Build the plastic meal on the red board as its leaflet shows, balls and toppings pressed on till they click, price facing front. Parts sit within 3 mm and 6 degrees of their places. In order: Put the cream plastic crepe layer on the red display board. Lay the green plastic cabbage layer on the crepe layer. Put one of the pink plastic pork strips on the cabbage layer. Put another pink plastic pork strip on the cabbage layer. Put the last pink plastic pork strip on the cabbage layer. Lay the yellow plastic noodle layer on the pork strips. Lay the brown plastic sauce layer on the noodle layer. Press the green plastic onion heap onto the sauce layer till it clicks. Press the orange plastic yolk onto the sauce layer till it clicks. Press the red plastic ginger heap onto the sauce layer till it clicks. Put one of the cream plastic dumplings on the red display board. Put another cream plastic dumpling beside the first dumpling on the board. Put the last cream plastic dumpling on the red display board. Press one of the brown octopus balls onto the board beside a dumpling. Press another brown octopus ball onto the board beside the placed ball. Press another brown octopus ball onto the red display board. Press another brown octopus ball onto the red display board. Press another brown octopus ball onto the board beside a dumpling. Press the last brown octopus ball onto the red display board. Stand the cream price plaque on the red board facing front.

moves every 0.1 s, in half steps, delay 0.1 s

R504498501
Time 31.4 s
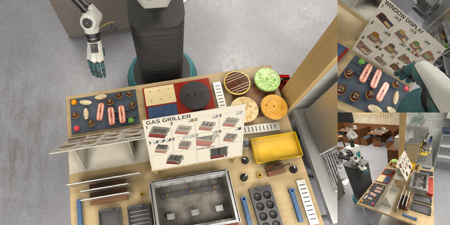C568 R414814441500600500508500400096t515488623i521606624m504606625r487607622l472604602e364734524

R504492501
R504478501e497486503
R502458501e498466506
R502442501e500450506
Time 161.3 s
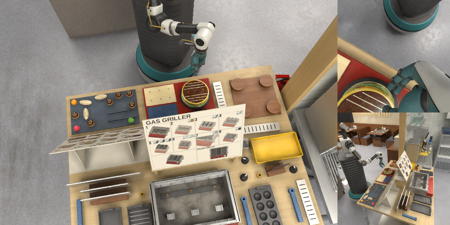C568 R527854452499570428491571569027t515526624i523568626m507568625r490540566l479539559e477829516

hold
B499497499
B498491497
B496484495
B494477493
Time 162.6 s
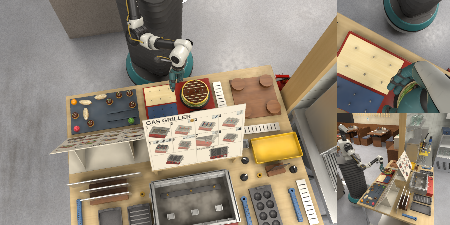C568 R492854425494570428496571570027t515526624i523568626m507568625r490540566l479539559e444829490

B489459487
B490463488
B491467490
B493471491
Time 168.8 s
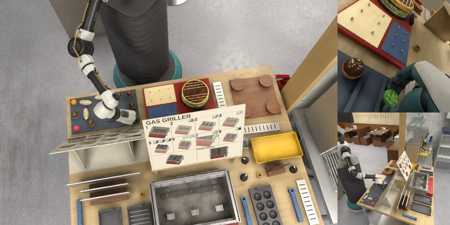C568 R441878393500600499600500504024t515527624i524565625m506566625r490540562l479539556e388805459

R499442502t502514497i499492498m500494498r500500497l500500498
R499420504t502511497i499493498m500495498r500501497l500500498
R500438506l500501498
R501472504t502514497i499492498m500494498r500501498
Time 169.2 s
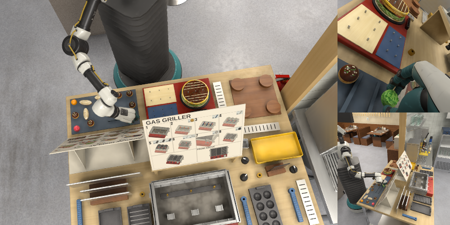C568 R441867393500600499600500504024t515526624i524565626m506566625r490541558l479540553e381795457

Rt501513497i499493498m500495498l500501499
Rr499501499l500501499
hold
R514494508500504500500
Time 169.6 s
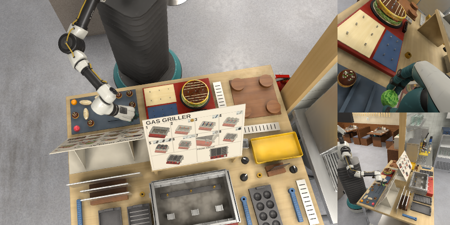C568 R441866393500600499600500504024t515526624i524565626m506565625r490541557l478541552e381795457

R540486519500508500500m500496499r500501499l500501499
R568480531500514500500
R591474539500518500500
R603474542500520500500
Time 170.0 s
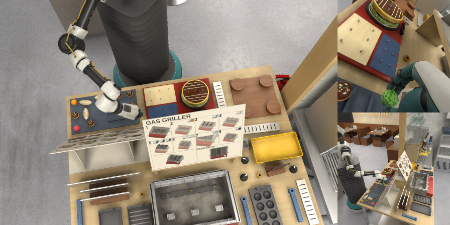C568 R451863397500600500600500497024t515526624i524565626m507566625r490542556l478542551e381797458

R607474541500520500500
R607474541500520500500
R605476540500520500500
R605476542500520500500
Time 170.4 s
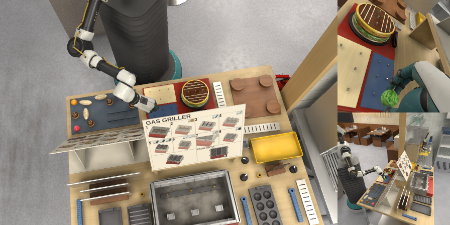C568 R472859405500600500599500483024t515526624i524565626m507566625r490542556l478542551e393813463

R605478542500520500500
R605480542498520499500
R607482543498520499500
R607484543500522500500t503513497m500494498r500501500
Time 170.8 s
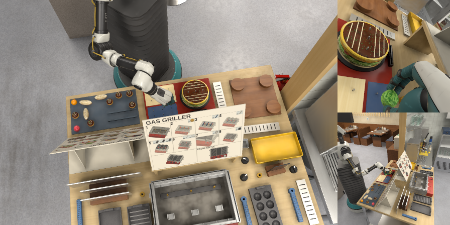C568 R493855413501600500595500469024t514526624i524565626m507566625r490542556l478542551e417828473

R605488542500522500500m500495498
R607492543499520502500
R605496542498520501500t502515496i498492498m499494498
R605500542498520499500t501514497i499493498m499495499
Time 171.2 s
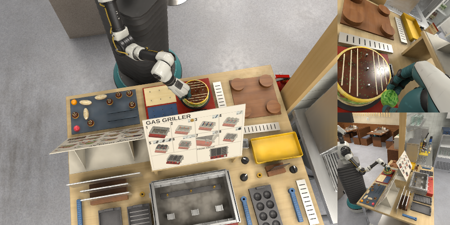C568 R515853422500600501590500456024t516526624i524565626m507565625r490543556l478542551e444832486

R603510542498520499500t502515496i499492498m500495498
R590516536500518500500t502517496i499491498m500494498
R569518529498514499500t502517495m500493497
R539514517498508499500i498490497
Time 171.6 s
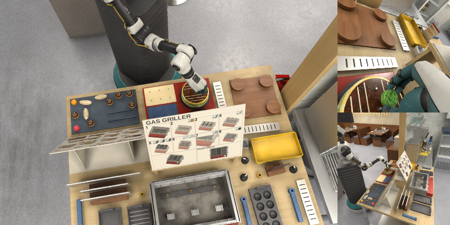C568 R535856429500600501583500444024t516527624i524565626m506565625r490543556l478542551e461829496

R514508510t501512497i498493498m500495499
hold
Ri499493498
R499496502m500495498
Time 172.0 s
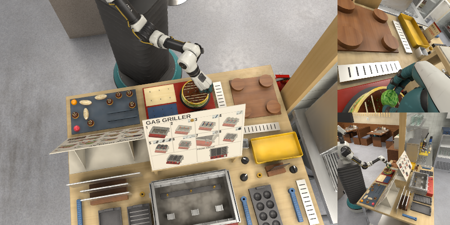C568 R538858431501600500582500442024t516526624i523566626m506566626r490543556l478542551e462828497

hold
R499502504
R497508503
R495510503
